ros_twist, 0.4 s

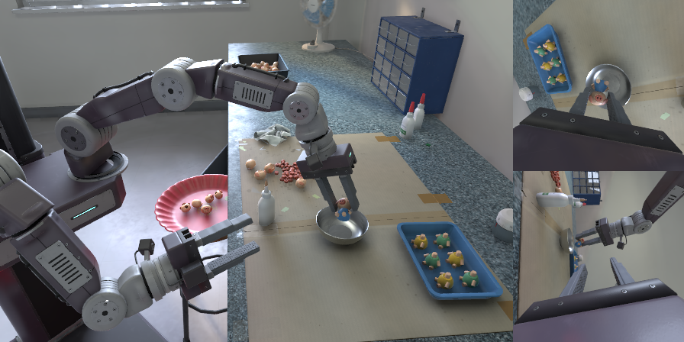R 544 229 903, 35 93 12, -22 -4 98, 52. L 605 482 853, 35 22 -91, -89 -22 -39, 38. Camera 888 -126 1361, -56 63 -54, 75 66 -2

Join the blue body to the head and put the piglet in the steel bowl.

right_twist: {linear: {x: 0.000, y: 0.000, z: 0.000}, angular: {x: 0.00, y: 0.00, z: 0.00}}
right_gripper: {position: 0.052}
left_twist: {linear: {x: 0.001, y: 0.001, z: -0.011}, angular: {x: 0.00, y: 0.00, z: 0.00}}
left_gripper: {position: 0.029}
